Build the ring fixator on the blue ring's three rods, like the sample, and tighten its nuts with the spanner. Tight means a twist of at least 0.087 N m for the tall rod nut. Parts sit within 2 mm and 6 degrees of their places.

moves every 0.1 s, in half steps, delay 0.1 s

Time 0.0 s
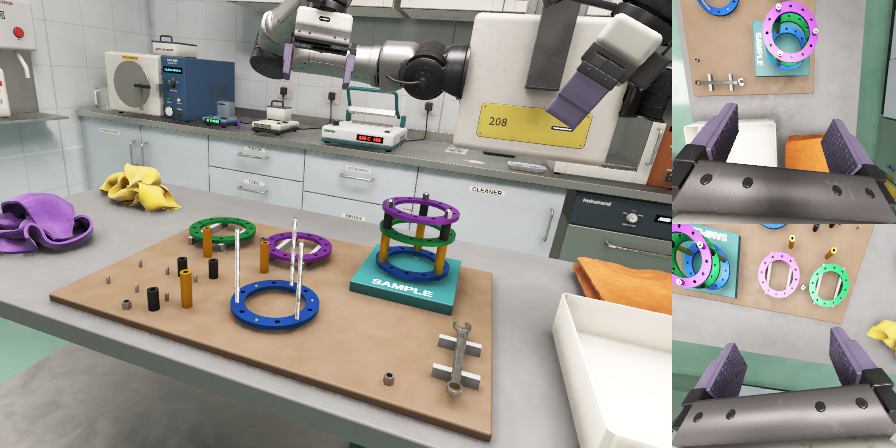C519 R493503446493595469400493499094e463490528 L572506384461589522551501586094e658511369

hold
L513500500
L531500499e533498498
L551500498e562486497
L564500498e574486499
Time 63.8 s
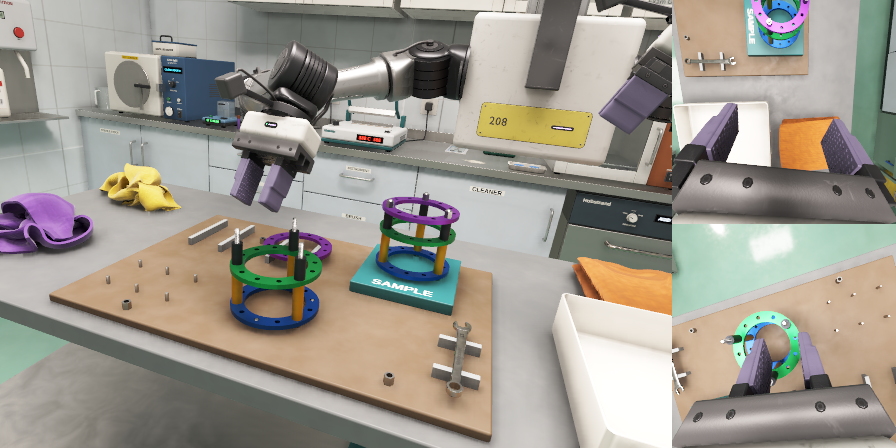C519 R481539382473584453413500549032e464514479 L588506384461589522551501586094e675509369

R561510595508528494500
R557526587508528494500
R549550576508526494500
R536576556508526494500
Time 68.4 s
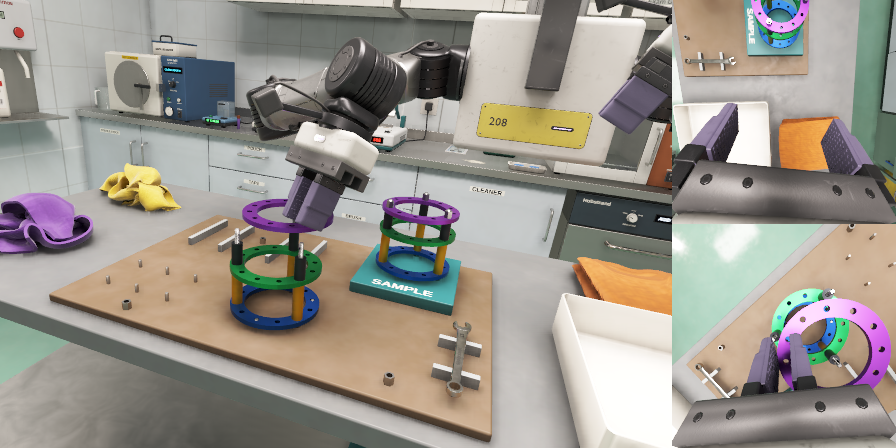C519 R494542368467590472435500576016e476518454 L588507384461589522551501586094e675509369

R490504476
R489504470
R491504471
R495504482
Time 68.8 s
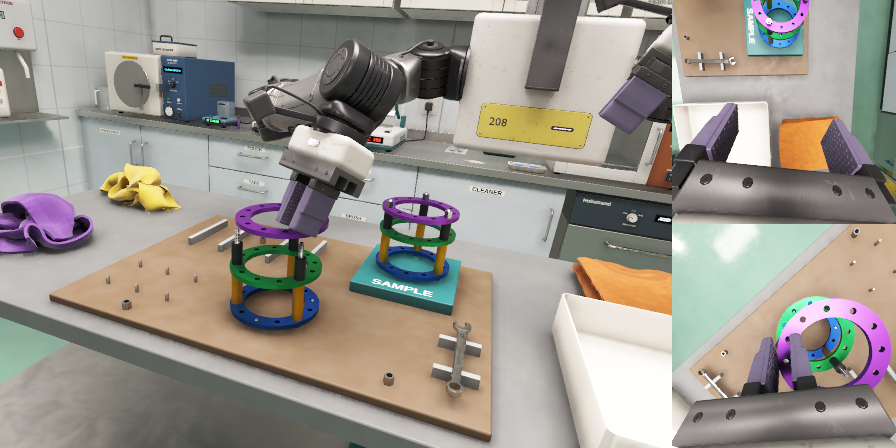C519 R492543363467590472435500576016e478517450 L588507384461589522551501586094e675509369

R497504495
R500508500
R500512500
R500516500
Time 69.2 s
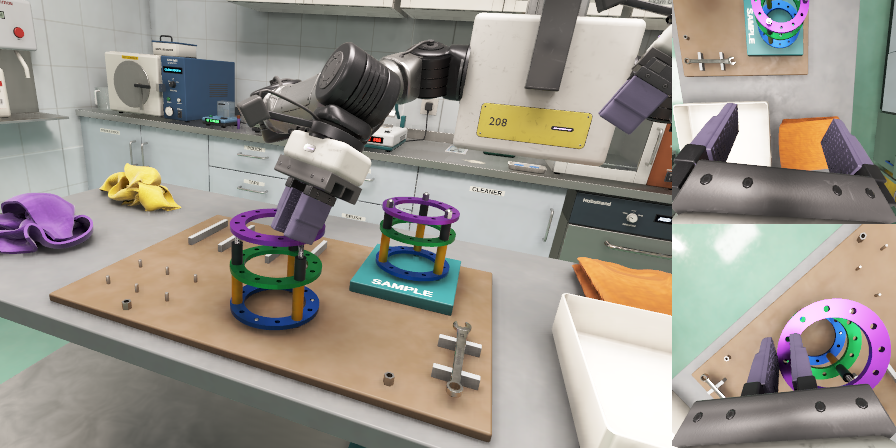C519 R492544362467590472435500576016e478518450 L588507384461589522551501586094e675509369

R500520500
R500518500
R500514500
hold
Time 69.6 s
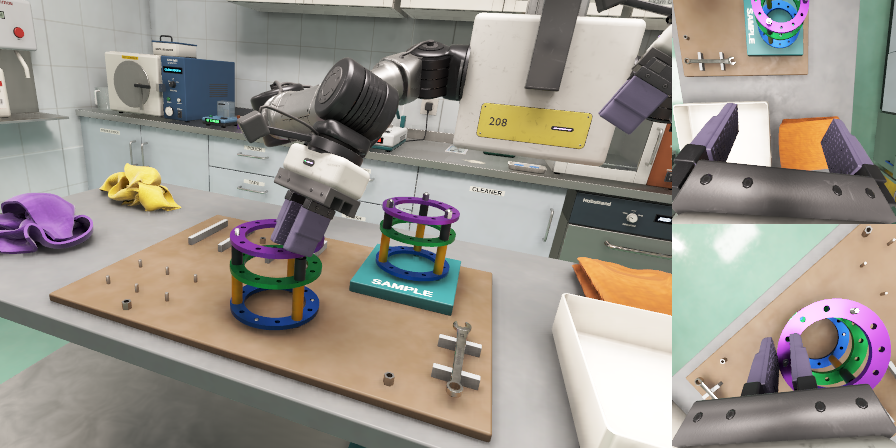C519 R492548362466590472435500576016e479520450 L588507384461589522551501586094e675509369

hold
hold
R500500500500500500510
hold
hold
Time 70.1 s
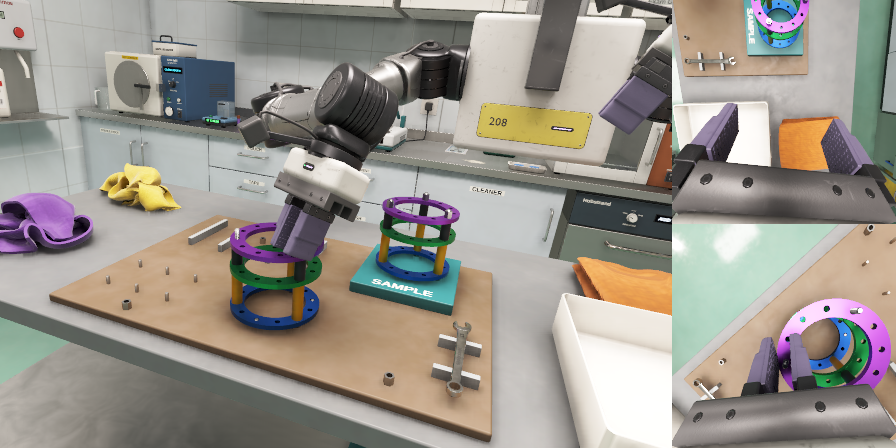C519 R492549362466590472435500576016e479520450 L588507384461589522551501586094e675509369

hold
hold
hold
R498484501500496500500
R496454500498492501500
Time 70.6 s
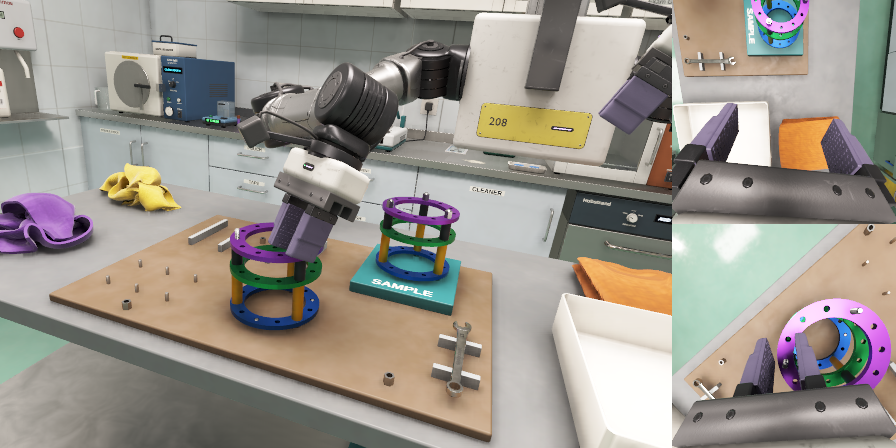C519 R492549362467590472435500576026e478519451 L588507384461589522551501586094e675509369

R484440499496490505500
R469450501496488505500
R447478503496484505500
R424508506494480505500
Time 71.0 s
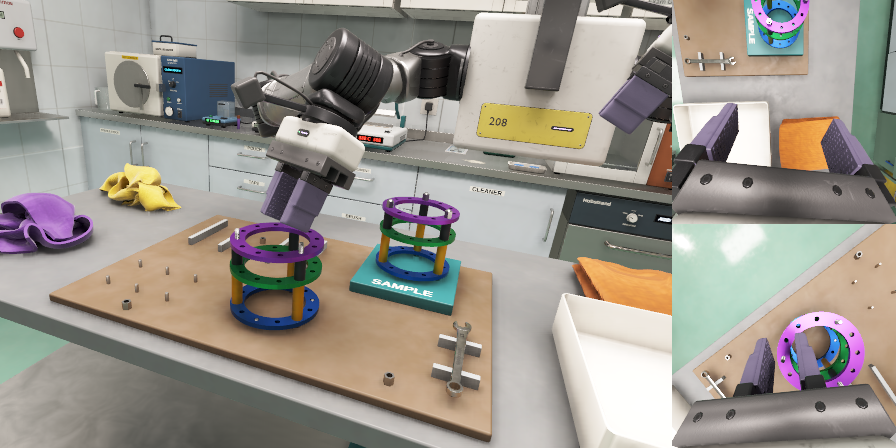C519 R487538362467588466429500570026e475515454 L588506384461589522551501586094e675509369

R409528507492480506500
R403538505492480506500e474504554
R403540504492478506500e478500548
R403542505491478505500
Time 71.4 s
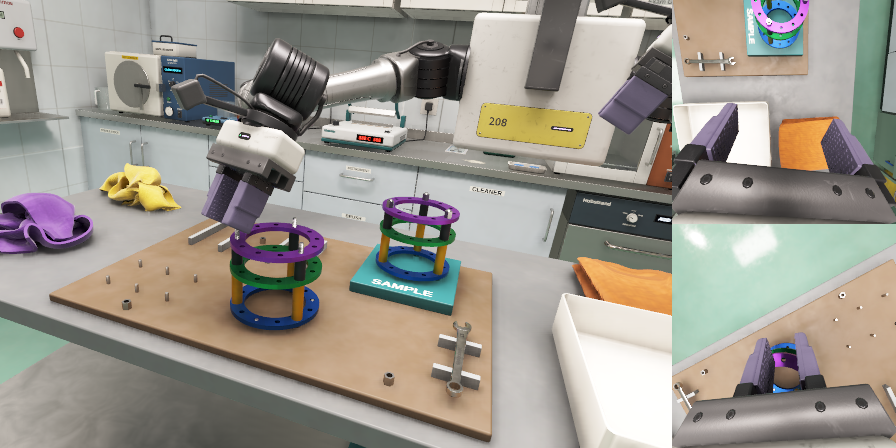C519 R467544363469585457419500559026e470515464 L588506384461589522551501586094e675509369

R403544508491480505500
R403544508491480505500
R416550503491480505500
R436560502493482504500
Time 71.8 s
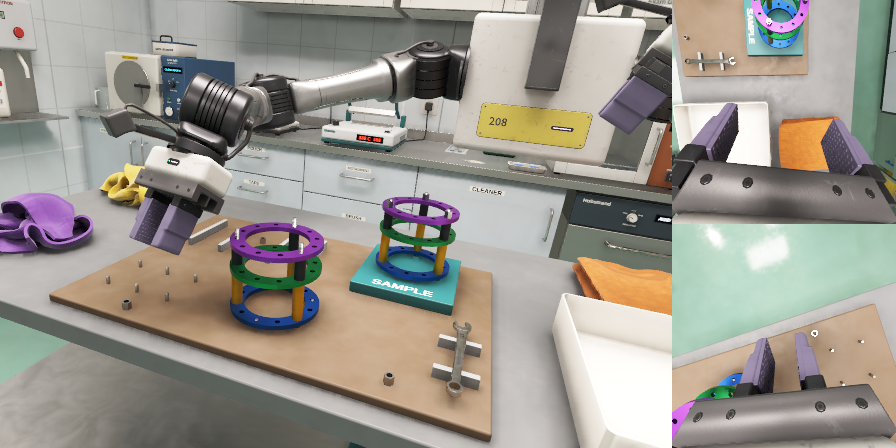C519 R447553364474581447411500545026e468518470 L588507384461589522551501586094e675509369

R460562501495484503500
R484554499495490503500
R497536499496494502500
hold
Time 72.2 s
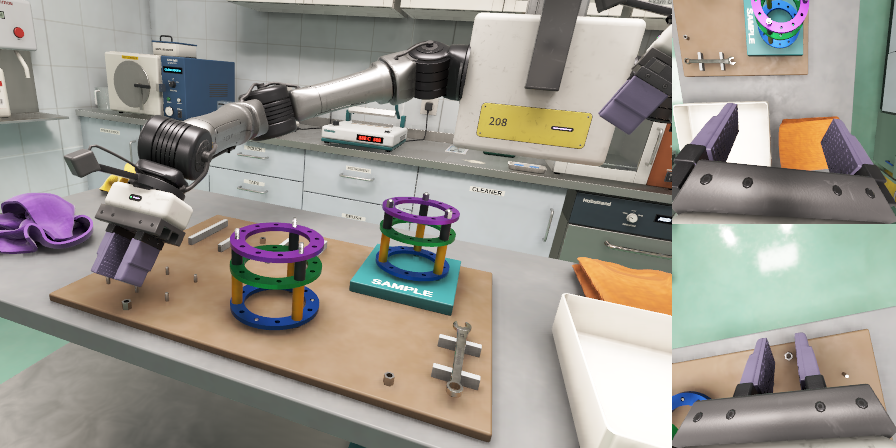C519 R439565365477578442407500536026e469522471 L588507384461589522551501586094e675509369

R500502500
hold
hold
R500514500
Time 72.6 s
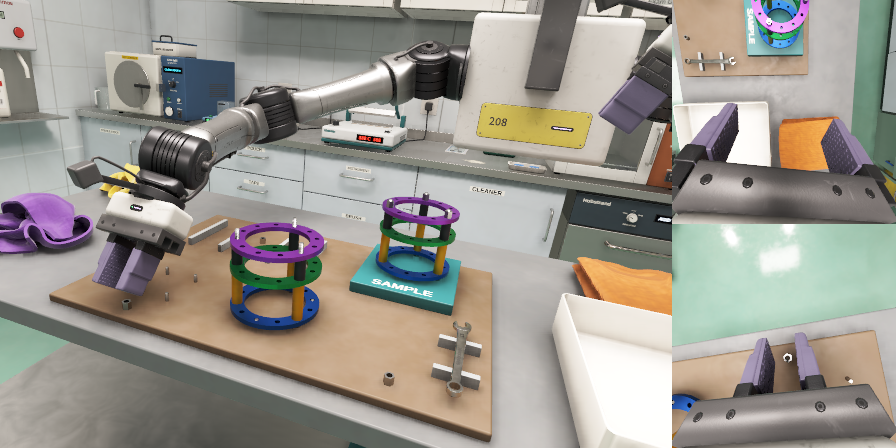C519 R439566365478578441406500535026e469522471 L588507384461589522551501586094e675509369

R499524498
R499524498
R502518499499500498500
hold
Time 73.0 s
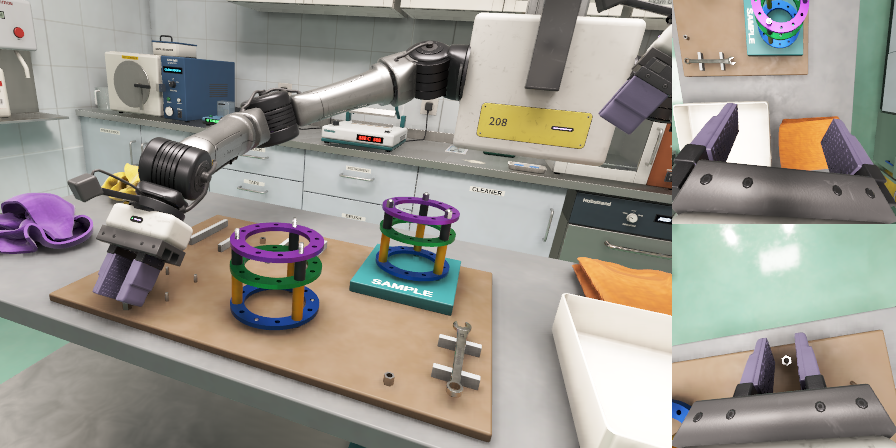C519 R439571364478578441406500535026e470524470 L588507384461589522551501586094e675509369

hold
hold
R498500501500500500495
R500500500
R500500500500500500495
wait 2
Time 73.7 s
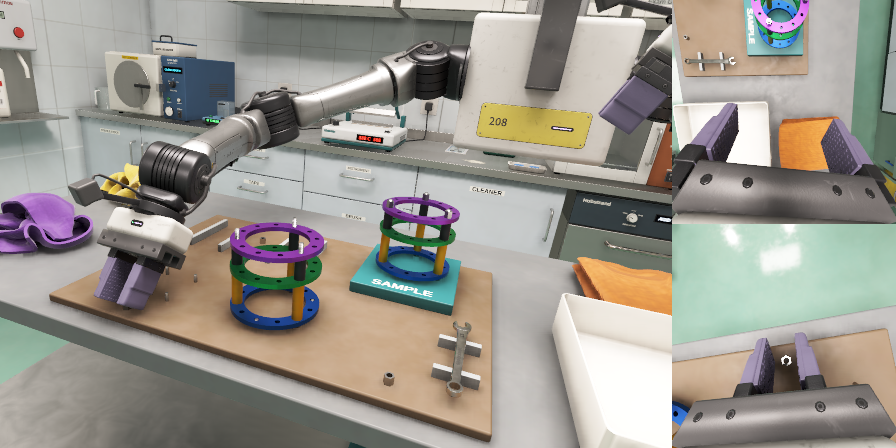C519 R439571364478578441406501535026e470524470 L588507384461589522551501586094e675509369

hold
hold
R500500500500500500495
hold
R500500500500500500495
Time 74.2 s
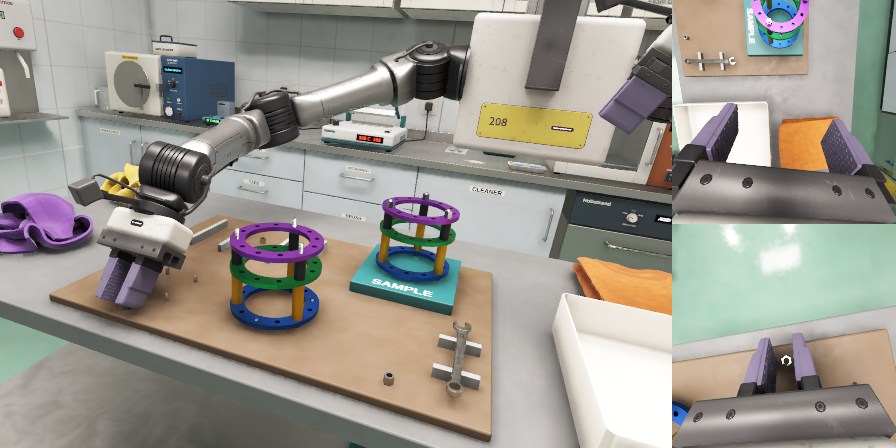C519 R439571364478578441406501535021e470524470 L588507384461589522551501586094e675509369

R500500500500500500495
R500500500500500500495
R500500500500500500495
R500500500500500500497
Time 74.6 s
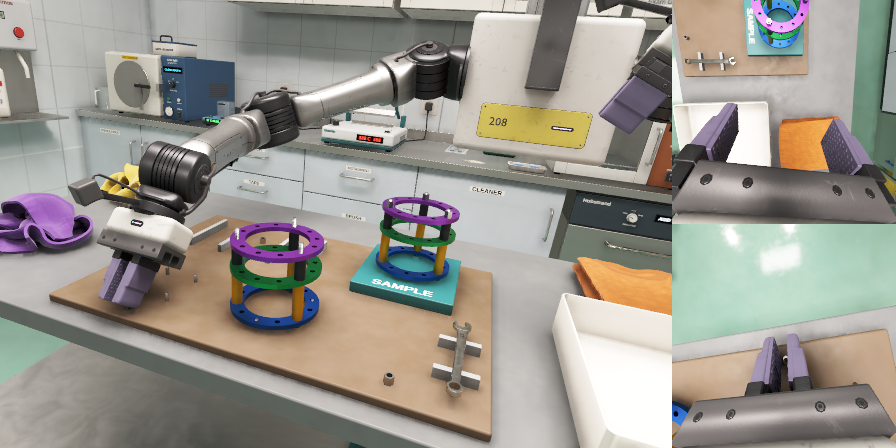C519 R439571364478578441406501535010e470524470 L588507384461589522551501586094e675509369

R500500500500500500497
hold
R503482501
R505452502
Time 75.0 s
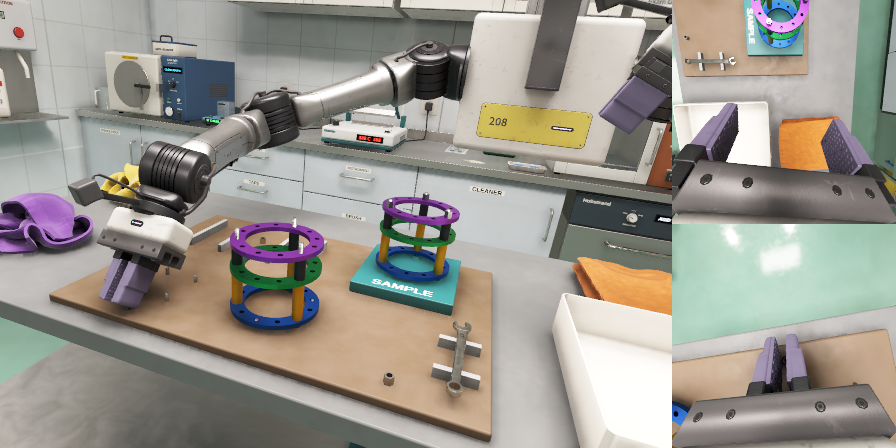C519 R439571364478578441406501535009e470524470 L588507384461589522551501586094e675509369

R521428505500502500500
R547422512
R569424516500504500500
R582430518500506500500
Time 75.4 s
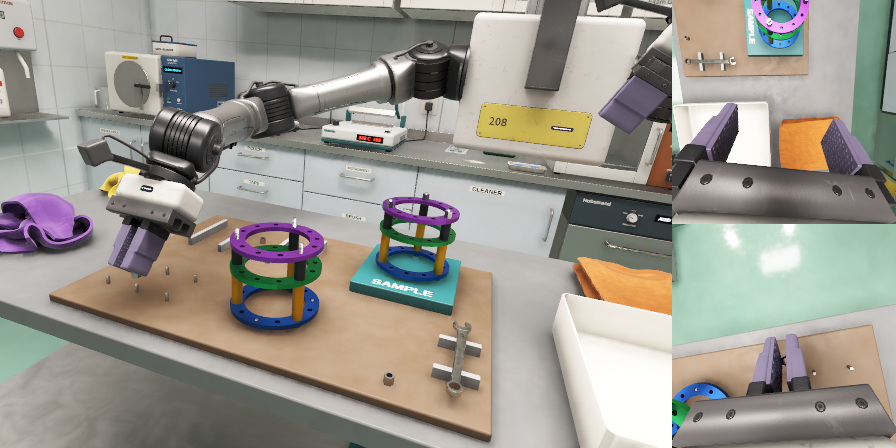C519 R446556366477578441407501536009e466518475 L588506384461589522551501586094e675509369

R587434520500506500500
R587434520500506500500
R582442518502506499500
R568458514502504499500
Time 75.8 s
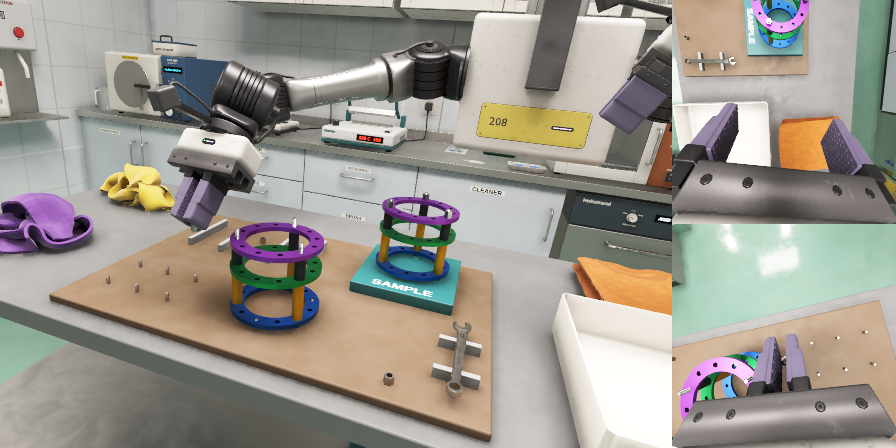C519 R465541370474577442409500541009e465515477 L588507384461589522551501586094e675509369

R548484509500502500500
R525512505500502500500
R510524502
R504516500
